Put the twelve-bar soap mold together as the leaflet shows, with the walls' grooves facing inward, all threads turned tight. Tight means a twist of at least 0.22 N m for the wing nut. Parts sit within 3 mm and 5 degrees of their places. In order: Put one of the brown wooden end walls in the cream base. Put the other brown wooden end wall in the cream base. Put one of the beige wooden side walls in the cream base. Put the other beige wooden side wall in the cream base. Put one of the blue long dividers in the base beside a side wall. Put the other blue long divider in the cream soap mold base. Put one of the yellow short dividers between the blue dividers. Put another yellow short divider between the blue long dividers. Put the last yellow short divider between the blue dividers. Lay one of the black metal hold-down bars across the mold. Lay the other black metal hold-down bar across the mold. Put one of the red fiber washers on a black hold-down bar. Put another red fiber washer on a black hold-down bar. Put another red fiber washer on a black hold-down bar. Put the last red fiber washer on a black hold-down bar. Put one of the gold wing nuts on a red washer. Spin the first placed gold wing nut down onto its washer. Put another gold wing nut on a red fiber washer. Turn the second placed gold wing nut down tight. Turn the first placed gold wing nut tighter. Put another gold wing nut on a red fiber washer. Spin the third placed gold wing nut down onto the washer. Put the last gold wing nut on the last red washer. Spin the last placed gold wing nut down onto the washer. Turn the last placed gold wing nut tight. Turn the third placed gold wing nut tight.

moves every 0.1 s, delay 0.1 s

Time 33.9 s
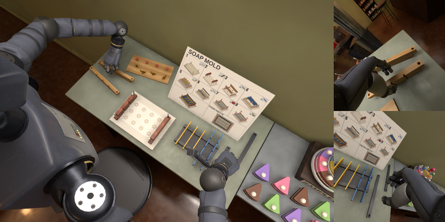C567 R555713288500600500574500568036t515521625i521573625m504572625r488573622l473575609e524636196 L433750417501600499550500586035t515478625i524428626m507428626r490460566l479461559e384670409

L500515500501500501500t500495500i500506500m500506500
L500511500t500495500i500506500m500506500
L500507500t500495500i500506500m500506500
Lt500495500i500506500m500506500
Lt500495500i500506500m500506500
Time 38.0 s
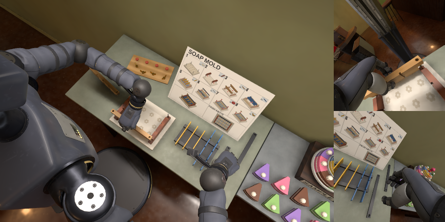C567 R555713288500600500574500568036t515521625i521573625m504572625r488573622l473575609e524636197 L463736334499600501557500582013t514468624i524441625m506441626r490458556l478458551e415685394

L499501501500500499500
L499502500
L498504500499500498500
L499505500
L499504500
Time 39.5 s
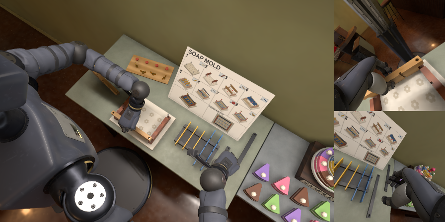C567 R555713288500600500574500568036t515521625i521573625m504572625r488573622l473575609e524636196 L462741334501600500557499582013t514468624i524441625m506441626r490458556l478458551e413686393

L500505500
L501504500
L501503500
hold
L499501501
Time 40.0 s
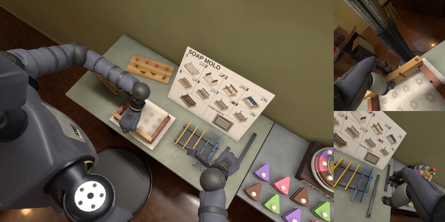C567 R555713288500600500574500568036t515521625i521573625m504572625r488573622l473575609e524636196 L462743334501600500557499582013t514468624i524441625m506441626r490458556l478458551e413687393

L499501501
L499501500
L500502499
L500504499
L499505500
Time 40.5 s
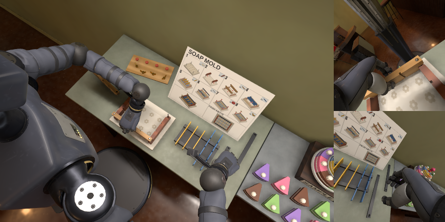C567 R555713288500600500574500568036t515521625i521573625m504572625r488573622l473575609e524636196 L462744334502600500557499582013t514468624i524441625m506441626r490458556l478458551e412687393

L499505500
L500505500
L500505500
L499505500
L499505500
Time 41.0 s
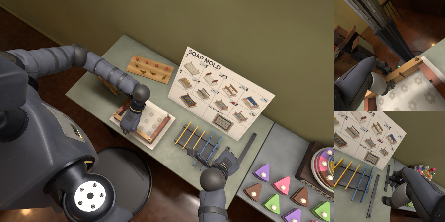C567 R555713288500600500574500568036t515521625i521573625m504572625r488573622l473575609e524636196 L462747334501600500557499582013t514468624i524441625m506441626r490458556l478458551e412688392

L500505500
L500505500
L500505500
L500505500
hold
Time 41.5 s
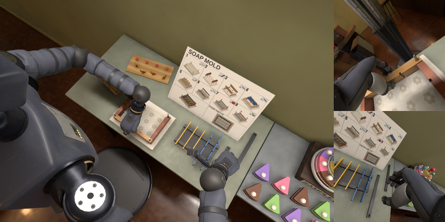C567 R555713288500600500574500568036t515521625i521573625m504572625r488573622l473575609e524636196 L462750334501600500557499582013t514468624i524441625m506441626r490458556l478458551e412689391

hold
Lt501483495i498510497m500509496r500499500
L500501500t500493498i499504499m500504498
Lt500501500i500499500m500499500r500501500
Lt500501500i500498500m500498500r500501500
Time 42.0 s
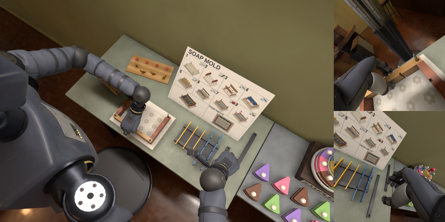C567 R555713288500600500574500568036t515521625i521573625m504572625r488573622l473575609e524636196 L462750334501600500557499582014t514469624i524441625m506441625r490457556l478458551e412689391

L499500500t500502500i500496500m500496500
L499498500t500503500i500496500m500496500
L499492500t501510500i500489500m500489500r500501502l501502503
L500486500t501513500i500486500m500485500r500501506l500501503
L499476502t501510500i500488500m500488500l501502506
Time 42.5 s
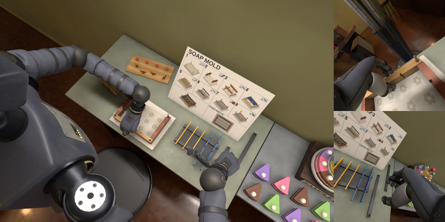C567 R555713288500600500574500568036t515521625i521573625m504572625r488573622l473575609e524636196 L462748334502600500557499582029t515476625i524432625m506432626r490459557l478459552e412689391

L497468505l500501503
L491468515r500500502e491484518
L484473526r500500502l501501503
L476481539500502500500l501501503
L471489547500503500500r500500502
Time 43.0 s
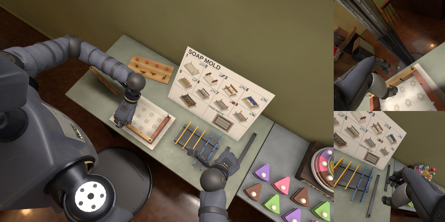C567 R555713288500600500574500568036t515521625i521573625m504572625r488573622l473575609e524636196 L455733344502600500558499582046t515484625i524423625m506423626r490459563l479461558e404680401

L468496551500503501500r500500502l500500502
L469501552500503501500
L469505552500504501500r500500502
L469508552500504501500
L470510552500504501500
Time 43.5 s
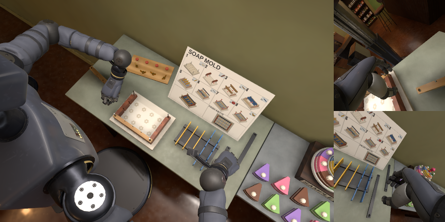C567 R555713288500600500574500568036t515521625i521573625m504572625r488573622l473575609e524636196 L440733369502600499562500578046t515484625i524423625m506423626r490460566l479461560e387673408

L470512551500504501500
L471515548501504501500
L473517544501504500500e482489502
L478517536500503500500e488492501
L484517528501502500500
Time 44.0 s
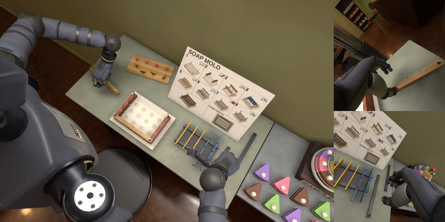C567 R555713288500600500574500568036t515521625i521573625m504572625r488573622l473575609e524636196 L425740395501600499567500574046t515484625i524423625m506423626r490460566l479461560e372666410

L491515516501502501500
L496511507
L499506502
hold
hold
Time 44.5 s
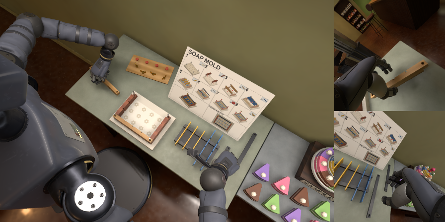C567 R555713288500600500574500568036t515521625i521573625m504572625r488573622l473575609e524636197 L421746401500600500569500572046t515484625i524423625m506423626r490460566l479461560e371666409

hold
L500502500t500495500i500505500m501506500
L501505500
L501511499t500495500i500505500m500506500
L500515499t500495500i500505500m500506500
L500516500t500496500i500505500m500506500
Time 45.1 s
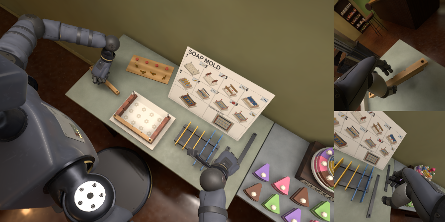C567 R555713288500600500574500568036t515521625i521573625m504572625r488573622l473575609e524636197 L421750401500600500569500572036t515479625i524428625m506429626r490460566l479461560e372667409

L501514500t500496500i500505500m500506500
L500510500t500495500i500505500m500506500
L500506500t500495500i500505500m500506500
L500503500t500495500i500505500m500506500
Lt499495500i500505500m500506500
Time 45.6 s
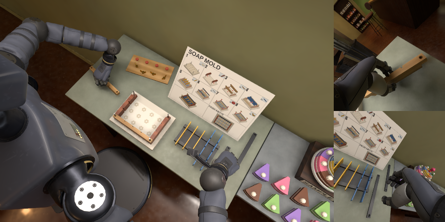C567 R555713288500600500574500568036t515521625i521573625m504572625r488573622l473575609e524636197 L421755401500600500569500572021t516472625i524436626m506438626r490460566l479461560e374670408

Lt499495500i500505500m500500499
Lt499500500i500506500
Lt500500499i500506500
Lt501492498i499503499m500506499r500500499l500500499
Lt502484496i498505498m499509498r500500497l500500497
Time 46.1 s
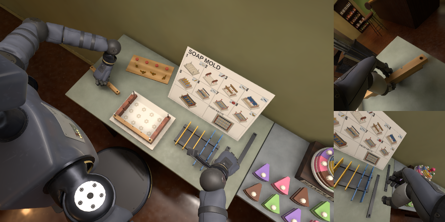C567 R555713288500600500574500568036t515521625i521573625m504572625r488573622l473575609e524636197 L421755401500600500569500572017t515472625i524442626m506439625r490460566l479461560e374670408

Lt502478493i498506496m499511496l501500497
Lt502480494i498508497m499509496r500500497
Lr500500497l501499497
L500498500i499509497
L500492500t501481494r499500497
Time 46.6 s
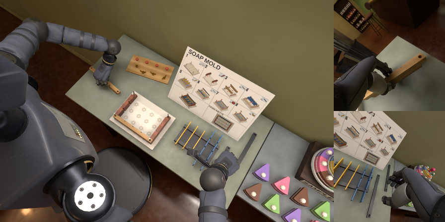C567 R555713288500600500574500568036t515521625i521573625m504572625r488573622l473575609e524636197 L421755401500600500569500572013t515469624i523441626m506441625r491460562l479460555e374670408

L501484499m500510496r499500497l500500498
L504470497
L509457495r500499497l500500498
L519449489
L528448482e514488508
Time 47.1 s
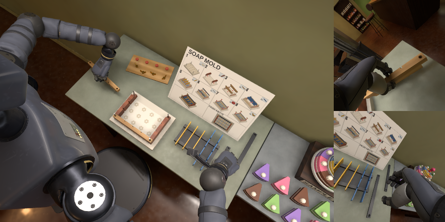C567 R555713288500600500574500568036t515521625i521573625m504572625r488573622l473575609e524636197 L426738398500600500569500572013t515469625i524441625m507441626r490459558l479460553e372665410

L538452477500499500500r500499498l500499499
L544459474500498500500
L549468470499497500500e545494504
L552475468499496500500r500498499l500499499e551494501
L554482467500495500500e554499495
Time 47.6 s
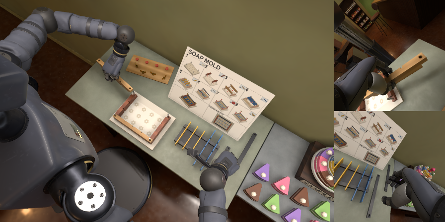C567 R555713288500600500574500568036t515521625i521573625m504572625r488573622l473575609e524636196 L446719386500600500567500575013t515469625i524441625m507441626r490458556l478459551e387662413

L555490466500495500500
L555499466500495500500
L554507467500495499500
L549518470500496499500
L540529475500496499500
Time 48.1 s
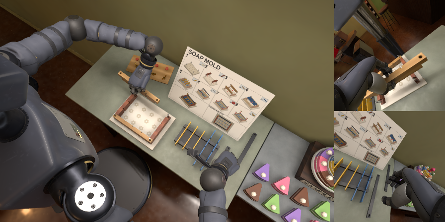C567 R555713288500600500574500568036t515521625i521573625m504572625r488573622l473575609e524636196 L476717368500600500560500580013t515469625i524441625m507441626r490457556l478458551e416665406

L525536485
L511537494500499499500e511512486
L503529499
L499518500t501482494m499511494
L499508501
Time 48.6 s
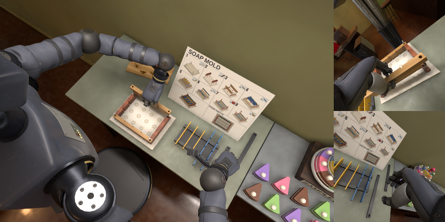C567 R555713288500600500574500568036t515521625i521573625m504572625r488573622l473575609e524636196 L486734362500600500557500582013t515469625i524441625m507441626r490457556l478458551e428671396

hold
L500500500
hold
hold
hold
hold
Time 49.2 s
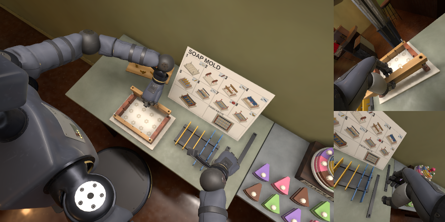C567 R555713288500600500574500568036t515521625i521573625m504572625r488573622l473575609e524636197 L485735363500600500557500582013t515469625i524441625m507442625r490457556l478458551e428672396

L499500500
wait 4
L500500500
L499502500500500499500
L499504500
L499505500499500499500
L499505499499501499500
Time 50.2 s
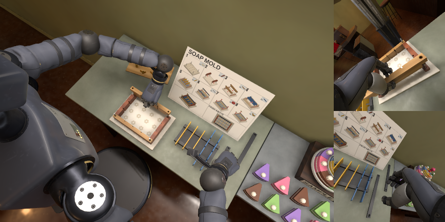C567 R555713288500600500574500568036t515521625i521573625m504572625r488573622l473575609e524636196 L485736363501600500557499582013t515469625i524441625m507442625r490457556l478458551e427673396

L499504499
L499503500500500499500
L499502500
L500501499
L502500499
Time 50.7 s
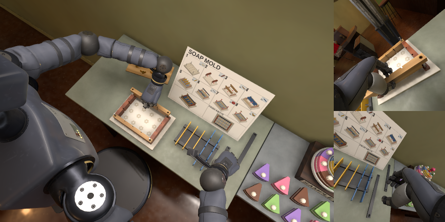C567 R555713288500600500574500568036t515521625i521573625m504572625r488573622l473575609e524636196 L485738362503600499558499582013t515469625i524441625m507442625r490457556l478458551e426674395

L502500501
L500501502
L499503501
L499505500
L499506499
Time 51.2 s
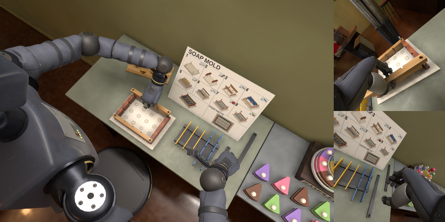C567 R555713288500600500574500568036t515521625i521573625m504572625r488573622l473575609e524636196 L485739363503600499557499582013t515469625i524441625m507442625r490457556l478458551e427674395

L500505499
L500505499
L499505500
L499504500
L499502500
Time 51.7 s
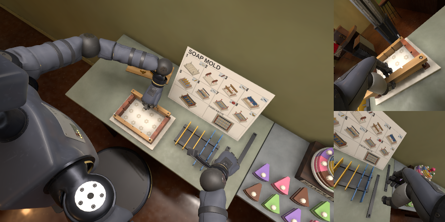C567 R555713288500600500574500568036t515521625i521573625m504572625r488573622l473575609e524636196 L485742362503600499557499582013t515469625i524441625m507442625r490457556l478458551e427675394

L500501499
hold
L501501500
L501502501
L500503501
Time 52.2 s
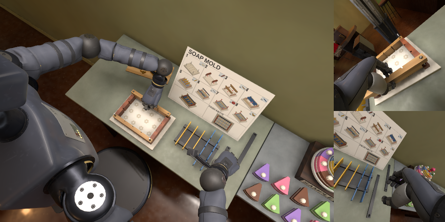C567 R555713288500600500574500568036t515521625i521573625m504572625r488573622l473575609e524636196 L485743362503600499558499582013t515469625i524441625m507442625r490457556l478458551e427676394

L500504501
L500505501
L500506501
L500506500
L500505500
